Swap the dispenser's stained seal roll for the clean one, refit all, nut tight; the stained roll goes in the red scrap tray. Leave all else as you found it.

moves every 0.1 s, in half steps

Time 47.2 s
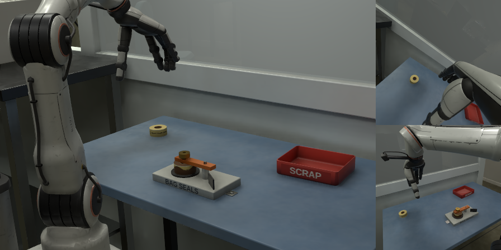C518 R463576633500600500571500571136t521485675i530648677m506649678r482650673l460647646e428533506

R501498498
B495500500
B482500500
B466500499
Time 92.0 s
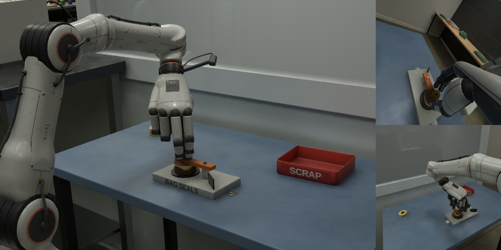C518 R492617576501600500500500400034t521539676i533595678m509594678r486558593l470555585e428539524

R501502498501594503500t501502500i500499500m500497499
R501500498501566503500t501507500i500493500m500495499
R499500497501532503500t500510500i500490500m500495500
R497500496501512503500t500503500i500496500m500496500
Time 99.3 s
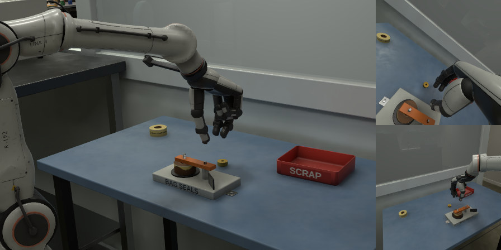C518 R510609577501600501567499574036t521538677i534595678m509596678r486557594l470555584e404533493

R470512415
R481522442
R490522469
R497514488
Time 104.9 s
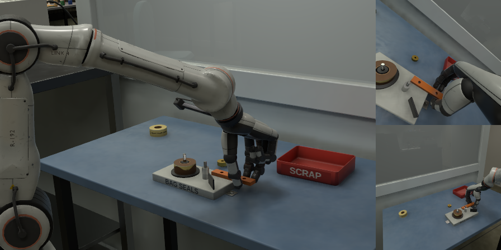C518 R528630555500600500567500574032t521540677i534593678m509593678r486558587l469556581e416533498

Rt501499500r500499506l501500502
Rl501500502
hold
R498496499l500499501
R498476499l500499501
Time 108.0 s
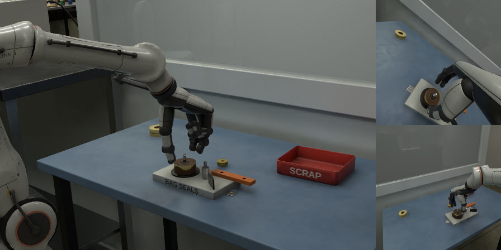C518 R492620576500600500567500574072t521520677i533613678m509613678r486557594l470555585e395534484

R500544500
R500534500
R500518500
hold
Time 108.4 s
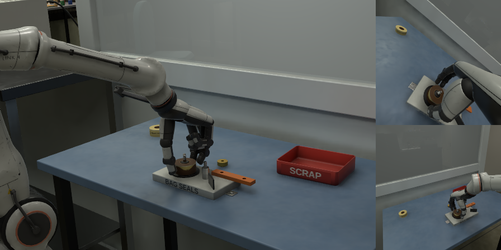C518 R492626576500600500567500574072t521520677i533613678m509613678r486557594l470555585e396534485

hold
Rt500505500i500497500m500497500
Rt500511500i500492500m500491500
Rt500514500i500488500m500488500
Rt500511500i500489500m500487500
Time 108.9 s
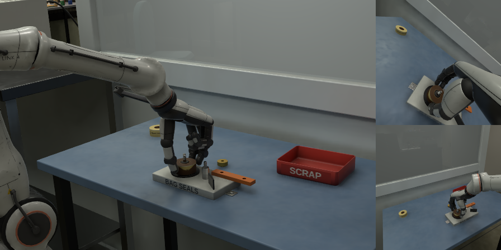C518 R492626576500600500567500574060t521527677i533608678m509607678r486557594l470555585e396534485

Rt500499499i500502500m500500499
Rt500505499i500502500m500500499r500500498l501501498
Rt501513497i499498499m500497497r500500496l501501496
Rt501517497i499493499m500494498r500500496
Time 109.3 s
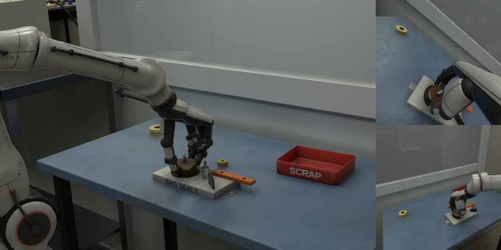C518 R492626576500600500567500574053t521530676i533604678m509603677r486557592l470556583e396534485

Rm500494498r500500496l501501496
Rt501518497i500493499m500491498r500500496l501501497
Ri500493499r499500496l501501497
Rr499501496l500501497
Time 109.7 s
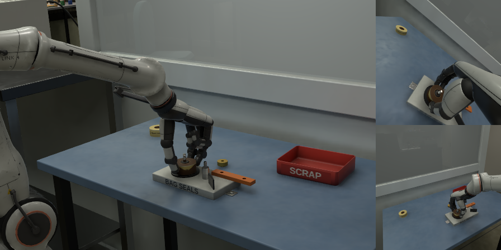C518 R491626576500600500567500574050t521531676i533602677m509602677r486557587l470557578e396534485

Rr500501496l500500497
R501494498r500501496l500501497
R501478498r500501496l500501497
R500460500
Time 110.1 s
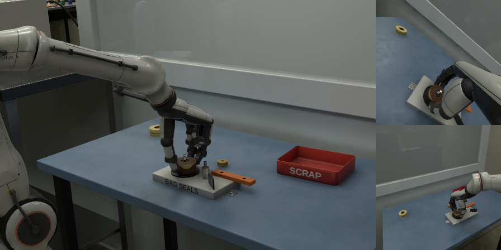C518 R492625576500600500567500574050t522531676i534602678m509602677r486558582l470558574e395534485

R500442500r499502498l500501498
R504432500
R524436500499506502500
R548450501499512502500r500502499
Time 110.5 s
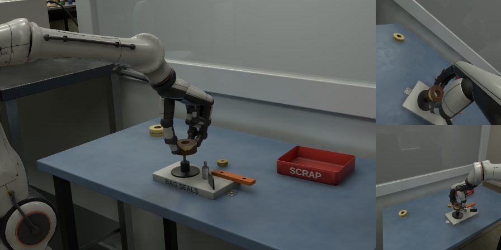C518 R494611576500600500568499573050t522531676i534602678m509602677r486560580l469559573e394534484

R579474502500520500500
R603490502500526500500
R614502503500528500500
R614504503499528497500
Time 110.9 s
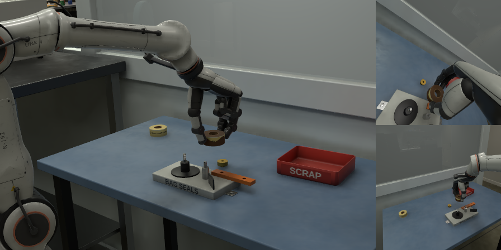C518 R514608577499600500580501560050t522531676i534602678m509602677r486561580l469559572e407532494

R614502503499530497500
R614502503499530497500
R612502502500530496500
R612502502500530496500
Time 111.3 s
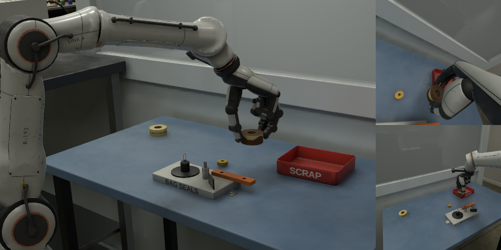C518 R535609578498600499590502543050t522531676i534602678m509602677r486561580l469559572e424534505

R614502503500530496500
R614504503500528496500
R607510502500528496500
R598518503500526496500
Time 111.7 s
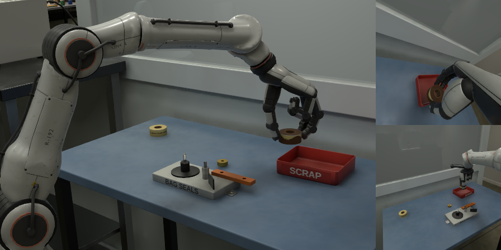C518 R563611579498600500598502520050t522531676i534602678m509602677r486561580l469559572e443541515

R570528502501518494500
R538534500500510496500
R513524500
R503510499
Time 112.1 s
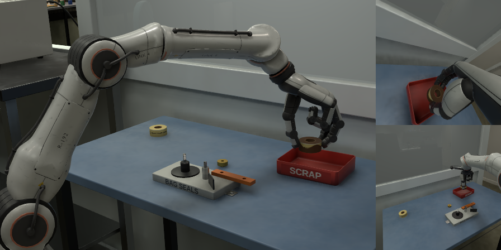C518 R573617579499600499599501511050t522531676i534602678m509602677r486561580l469559572e452547520

R498500499502500496500
R498498499
hold
hold
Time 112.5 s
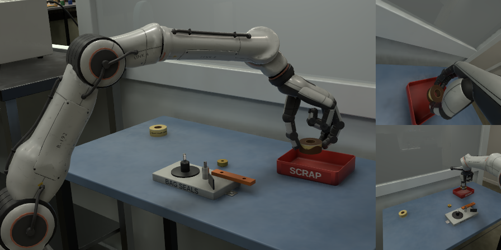C518 R574618579500600500599500511050t522531676i534602678m509602677r486561580l469559572e451546519

hold
hold
hold
R496496498
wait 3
R504516497500502500500
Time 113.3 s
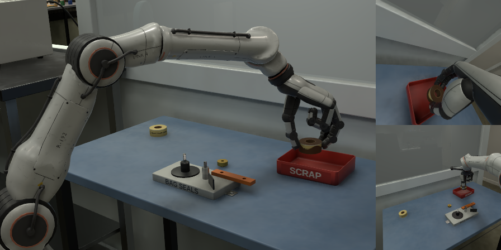C518 R573618579500600500599500511050t522531676i534602678m509602677r486561580l469559572e451546519

R508536497500504500500
R508554497
R501556498
R498542499
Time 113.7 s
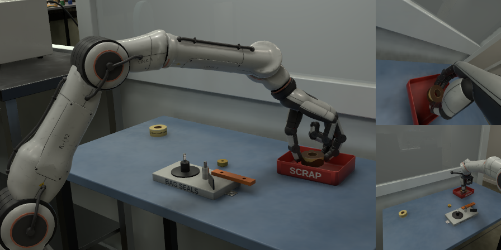C518 R575628579500600500600500509050t522531676i534602678m509602677r486561580l469559572e453548520

R498524499t501513497i499495499m500493498
R498510499t500505500i500498500m500498500
Rt500499500i500501500m500501500
Rt500499500i500501500m500501500
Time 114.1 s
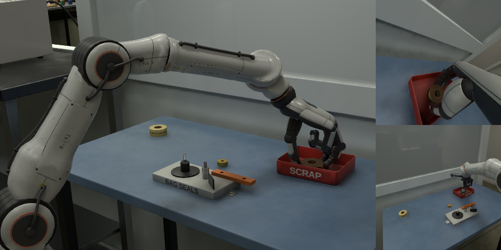C518 R575632579500600500600500509051t521530677i534603678m509603678r486561580l469559572e453548520

Rt500499500i500502500m500502500
Rt500498500i500503500m500502500
Rt500494500i500506500m500506500r500499502l500499502
Rr500500505l500500504
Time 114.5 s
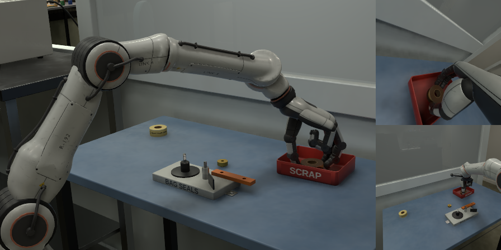C518 R575632579500600500600500509058t521527677i534607678m509606678r486561580l469559573e453548520

Rr500498505l501497507
Rr500495506l501498504
Rr500497506l501497507
Rr500498505l501499506
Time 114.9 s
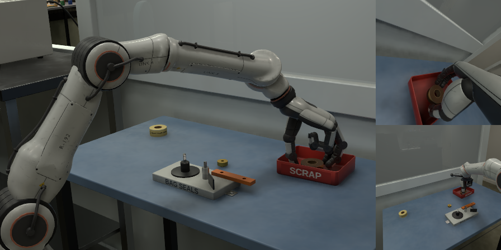C518 R575632579500600500600500509066t521523677i534610678m509610678r486556588l469556580e453548520

Rl501499504
Rr500500503l501500502
Rl500500501
R498492499r500501502
R498462499r500501502
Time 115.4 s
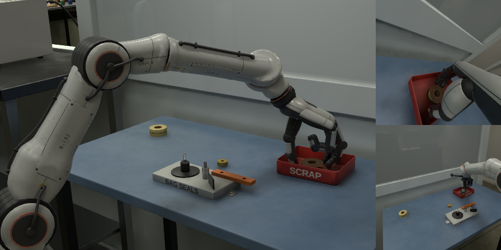C518 R575631579500600500600500509066t521523677i534610678m509610678r486557593l470555585e453548520

R497428501t500497500i500503500m500503500
R487402509500498500500
R471398524
R444422548500494500500
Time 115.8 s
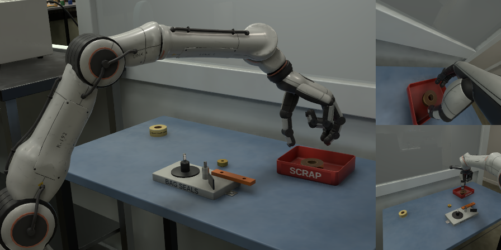C518 R572613581500600500600500510071t521520677i534612678m509613678r486557594l469555585e450546520

R420458570499490502500
R407484580499488502500
R402494584500488500500
R402500584500488500500
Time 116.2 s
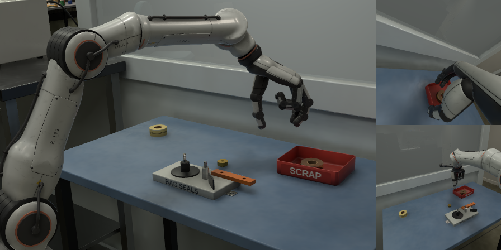C518 R553607598501600500598499518071t521520677i534613678m509613678r486557594l469555585e440542521

R405500583499490502500
R405500583501490503500
R405498583501488503500
R406498581501488503500
